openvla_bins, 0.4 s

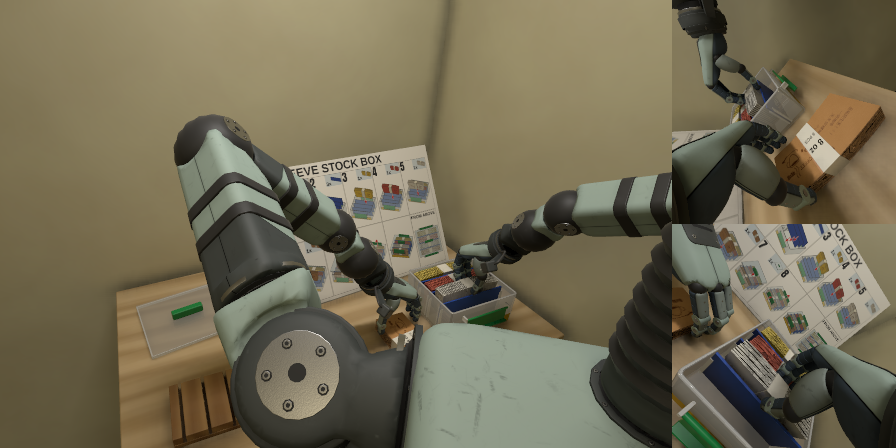R 267 121 836, -5 87 50, -44 -47 77, 26, tips 13 17 105, 17 56 106, 3 56 105, -10 55 103. L 121 192 796, -2 87 49, -86 23 -45, 69, tips 13 0 104, 17 -80 105, 3 -84 105, -10 -84 102. Base. Camera 584, 3 -87 -49

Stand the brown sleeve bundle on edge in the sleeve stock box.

128 120 123 128 128 128 127 128 122 128 128 136 128 128 136 128 128 136 128 127 137 133 128 128 128 142 128 124 128 128 130 128 128 133 128 128 133 128 128 128 128
